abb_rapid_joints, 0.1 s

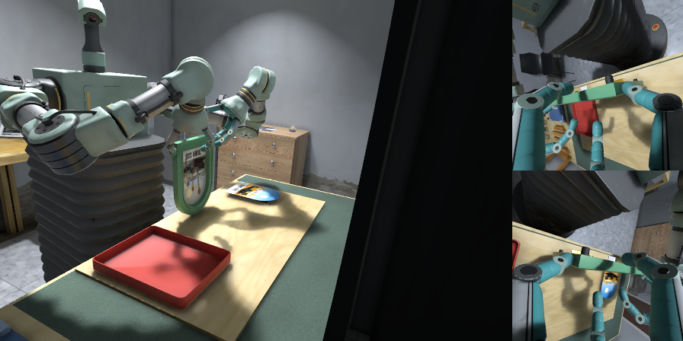R joints 81 14 -57 90 -104 125 132, 392 38 256, -51 42 -75, 13 90 42, 80, tips 0 -48 147, 41 24 146, -41 24 146. L joints 69 42 -38 107 -107 137 131, 374 159 258, -38 -55 -75, -37 83 -42, 81, tips 0 48 147, 42 -24 146, -42 -24 146. Torso joints 334. Base. Camera 984 -553 443, -50 82 -30, 84 54 8
T_ROB_R: MoveAbsJ [81.2,14.3,-57.2,90.1,-104.4,124.7,131.7], vmax, fine, tool0;
T_ROB_R: g_MoveTo 79.7;
T_ROB_R: Set_thumb [0.0,-48.1,146.5];
T_ROB_R: Set_index [41.4,23.9,146.4];
T_ROB_R: Set_middle [-41.1,24.1,146.4];
T_ROB_L: MoveAbsJ [69.3,42.1,-37.9,107.4,-107.0,136.9,131.1], vmax, fine, tool0;
T_ROB_L: g_MoveTo 80.5;
T_ROB_L: Set_thumb [0.0,48.5,146.9];
T_ROB_L: Set_index [41.7,-24.1,146.4];
T_ROB_L: Set_middle [-41.7,-24.1,146.5];
Set_torso [334.3];
Set_base [0.0,0.0,0.0];

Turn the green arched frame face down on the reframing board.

T_ROB_R: MoveAbsJ [84.3,11.6,-62.2,76.3,-103.9,126.5,120.6], vmax, fine, tool0;
T_ROB_R: g_MoveTo 65.1;
T_ROB_R: Set_thumb [0.0,-36.4,145.6];
T_ROB_R: Set_index [41.7,24.1,146.4];
T_ROB_R: Set_middle [-41.4,24.3,146.4];
T_ROB_L: MoveAbsJ [72.9,41.0,-44.4,96.4,-109.0,137.6,122.0], vmax, fine, tool0;
T_ROB_L: g_MoveTo 65.6;
T_ROB_L: Set_thumb [0.0,36.1,145.5];
T_ROB_L: Set_index [41.9,-24.4,146.5];
T_ROB_L: Set_middle [-41.9,-24.3,146.5];
Set_base [0.1,-0.1,0.0];
